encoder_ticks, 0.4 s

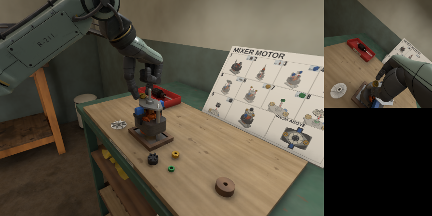R joints -10 15 108 11 -87 -16, 620 157 159, 0 0 -100, 87 49 0, 13, tips 20 33 148, 21 78 150, 9 53 79, -14 51 70. Torso joints 726. Camera 524 -346 350, 27 86 -43, 96 -29 2
1932,2218,3272,2177,1056,1861,13,20,33,148,21,78,150,9,53,79,-14,51,70,726

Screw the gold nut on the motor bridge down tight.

2001,2305,3139,2415,939,1465,13,20,34,148,21,78,150,8,52,88,-14,49,79,726
